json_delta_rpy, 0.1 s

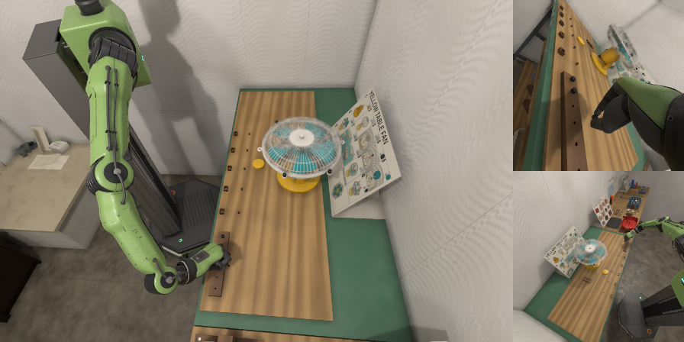R 184 -659 58, 39 -15 -91, 79 56 25, 1, tips 15 35 125, 16 59 126, 6 44 67, -10 42 59. Base. Camera 238 -970 887, 16 59 -79, 94 -34 -7

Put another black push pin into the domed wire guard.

{"arm": {"position": {"x": 0.3, "y": 2.1, "z": -0.5}, "rotation": {"roll": 3.1, "pitch": 1.0, "yaw": -2.3}, "grip": 0.00}}
